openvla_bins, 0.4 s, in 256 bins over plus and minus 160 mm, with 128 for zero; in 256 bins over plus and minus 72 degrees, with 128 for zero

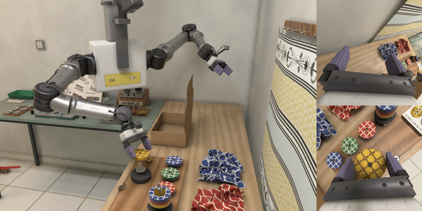R -75 196 1097, 46 87 -17, -71 25 -66, 79. L 376 -189 1451, 55 73 -41, -66 7 -75, 94. Base. Camera 706, -1 -94 -34

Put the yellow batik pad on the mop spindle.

128 132 130 128 128 128 195 128 128 128 128 128 128 255 128 128 128
